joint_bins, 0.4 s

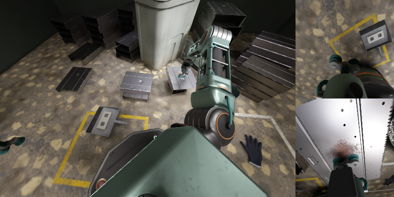R joints 119 54 -12 68 15 -38 -29, 426 -714 170, 0 -1 -100, -56 -83 1, 0. L joints 149 33 25 114 50 -33 -25, 481 320 396, 0 0 -100, 0 -100 0, 40. Torso joints 24. Camera 105 -45 812, 43 -35 -83, -63 -78 0

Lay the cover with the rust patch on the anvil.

108 130 139 120 121 131 132 0 128 128 128 128 128 128 128 255 128
